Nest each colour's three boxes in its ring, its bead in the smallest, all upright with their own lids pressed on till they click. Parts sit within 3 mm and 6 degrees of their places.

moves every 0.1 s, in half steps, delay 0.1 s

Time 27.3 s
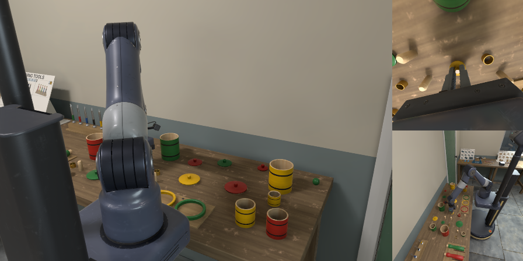C522 R445656532500600500586500449011e452530483

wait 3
R501480498
R503458497
R511432489
R520416480
R538426461
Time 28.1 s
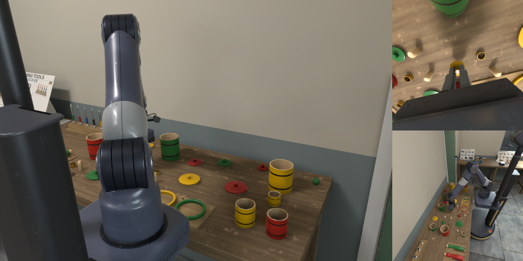C522 R446645531500600500586500449011e453525478

R557448445
R574470434
R583484429
R586490430
R587492433
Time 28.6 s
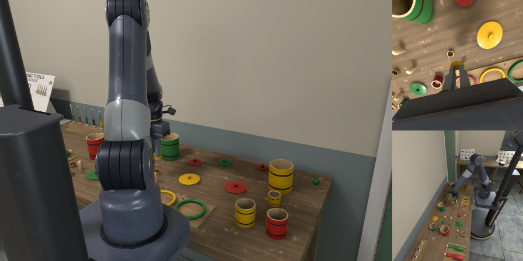C522 R464635515499600500586501449011e462512463

R591494434
R593494435
R594492439501500498500
R594492444
R598492445
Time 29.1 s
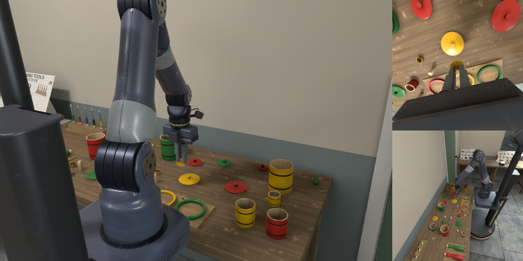C522 R489633498499600500586501449011e473507452

R601494448
R602494451
R601494455
R602494457
R605494460
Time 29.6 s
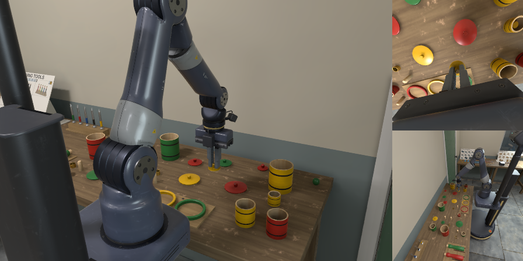C522 R516631484500600500586501449011e485506444

R608494464
R607494466
R606494469
R602496474500500500500
R592506477
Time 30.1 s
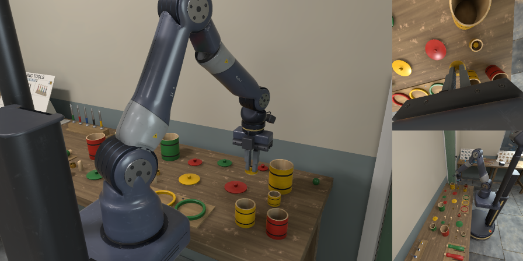C522 R548630474499600500586501449011e501511441

R577516482
R552528487
R530534494
R514530497
R503522499
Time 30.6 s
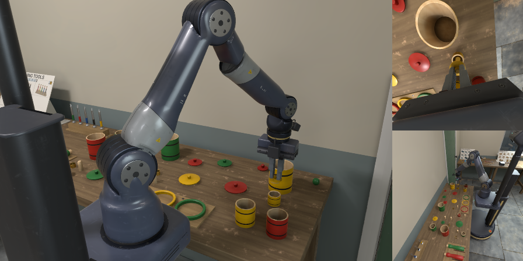C522 R561637471499600500586501449011e511518442

R498510499
hold
R498500499
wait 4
R498498499
hold
hold
R498500499
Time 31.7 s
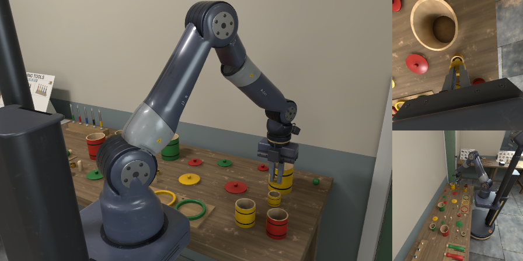C522 R561639472500600500586500449011e512518443

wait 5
R498506499
R498516499
R498526499
R499532497
R499528497
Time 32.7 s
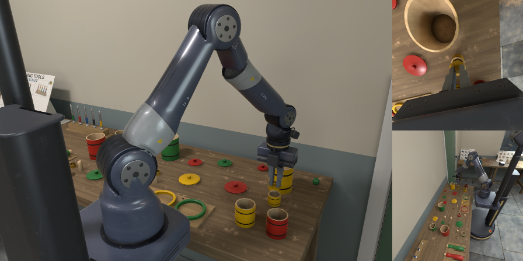C522 R560644472499600500586500449011e515521444

R498518499501500498500
R498512499
R498512499
R501512498
R501510498
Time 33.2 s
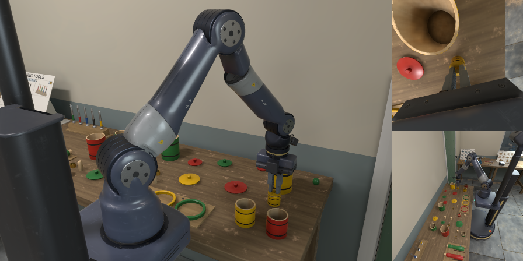C522 R560648471500600500586500449011e517523445

R500510500
R498514499
hold
hold
R499496497
R499476497
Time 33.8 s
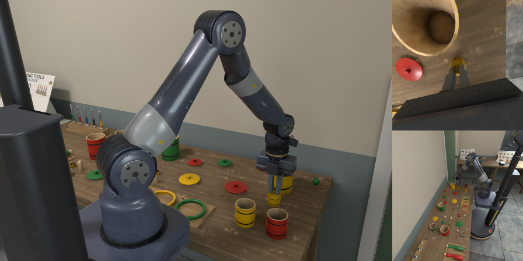C522 R560649472500600500586500449011e517523445

R497444497
R492418493
R480408484
R469412475
R456430464
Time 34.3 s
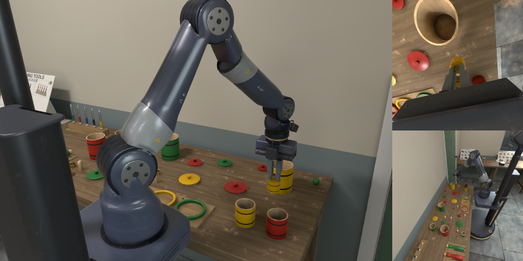C522 R558633470501600500586500449011e508514440

R447450454
R440474445
R434492443
R438502449
R450508458
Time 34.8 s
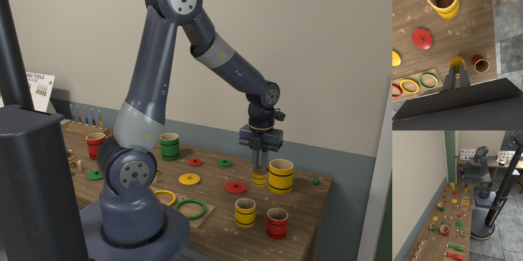C522 R543622457500600500586500449011e491504429

R465516468
R476522478
R487522489
R495518496
R500510500
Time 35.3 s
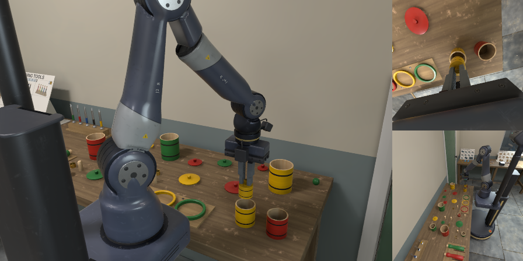C522 R534627449500600500586500449011e488502426

hold
hold
hold
hold
hold
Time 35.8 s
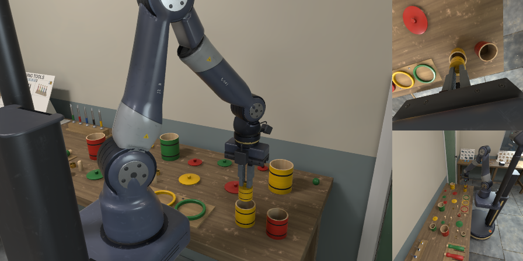C522 R534628449500600500586500449011e489503426

hold
R501510498
R499524497
R498542499
R500552500
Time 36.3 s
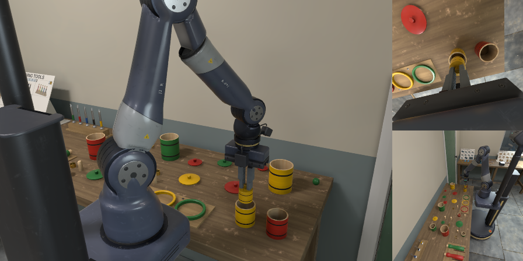C522 R534630449500600500586500449011e491503427

R500554500
R500550500
R498540499
R499530497
R499522497
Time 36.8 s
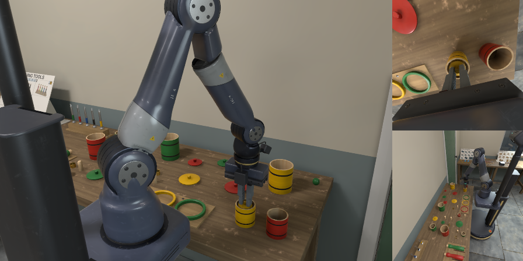C522 R534644449500600500586500449011e502510433

R500516500
hold
hold
hold
R499500497500500500510
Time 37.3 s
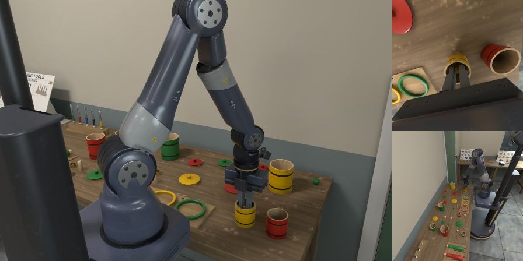C522 R534648449500600500586500449011e506512435

R499500497500500500506
hold
hold
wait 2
R500482500
R501462503
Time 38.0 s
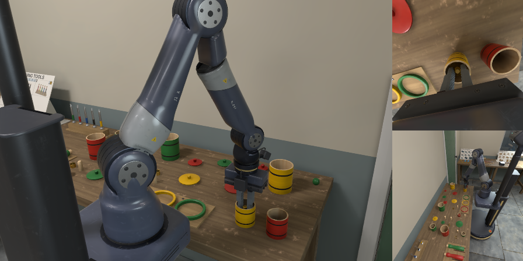C522 R534648449500600500586500449017e506512435

R504446512
R509440527
R520448555
R529462582500498500507
R532478596
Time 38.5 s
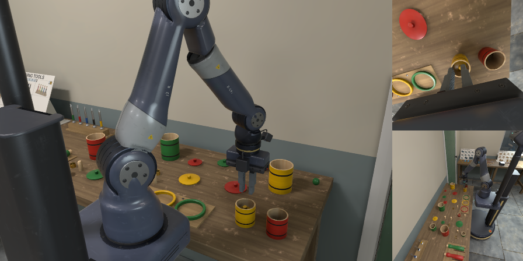C522 R537634456500600500586500449017e496506432

R535490599
R535498599
R537500601
R537500601
R535500601
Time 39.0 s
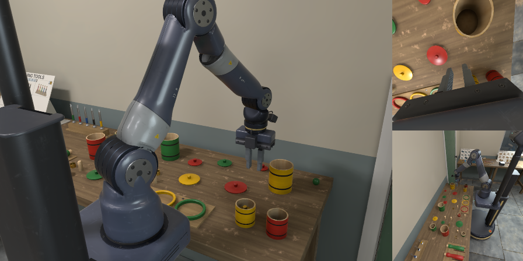C522 R547631486500600500587500450024e502515448

R535500601
R536502597502500501500
R534508596
R533514589
R527522576
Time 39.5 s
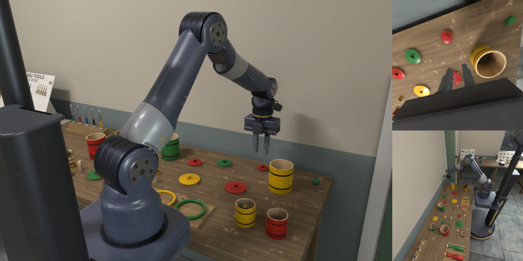C522 R556632511500600500587500450024e508526461

R522532562
R515538540
R507538520
R503530508
R499520502
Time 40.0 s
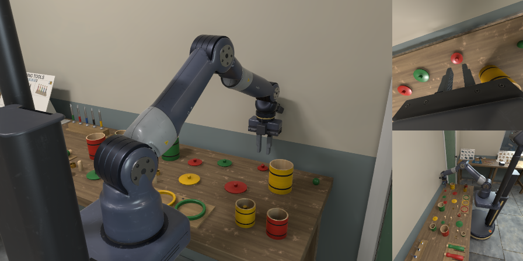C522 R561641526500600500587500450024e513540471

hold
R499502497
hold
hold
R501508498
R498518499
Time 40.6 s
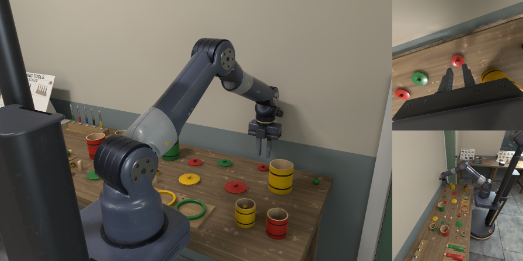C522 R561644526500600500587500450024e514542472

R498530499
R499538497
R501538498
R499532497
R499522497
